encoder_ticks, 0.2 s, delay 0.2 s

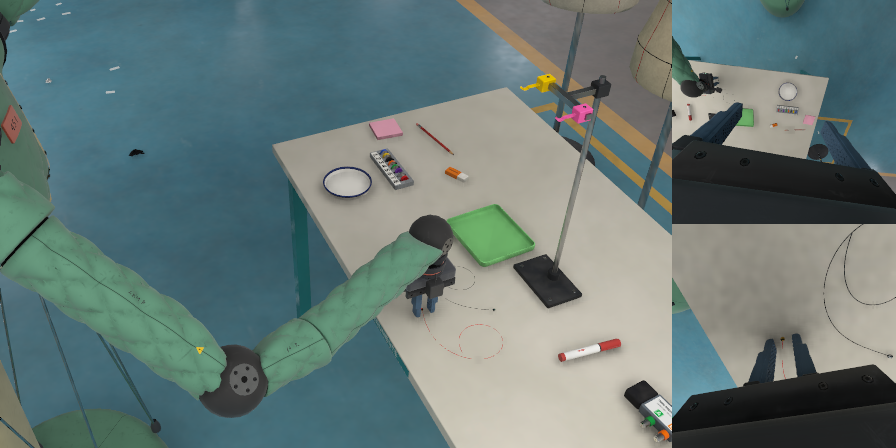R joints 43 27 -47 75 -134 92 -65, 878 -223 13, 0 0 -100, 99 11 0, 24. L joints 113 45 -90 105 109 -101 62, 725 186 630, 0 0 -100, 0 100 0, 110. Torso joints 877. Camera 396 -1251 1247, 20 72 -66, 96 -28 -1
2536,2350,1514,2903,523,3099,1309,24,3330,2559,1028,3239,3294,896,2751,110,877

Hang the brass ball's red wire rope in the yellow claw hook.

2536,2350,1513,2904,523,3100,1310,17,3330,2559,1028,3239,3294,896,2751,110,877
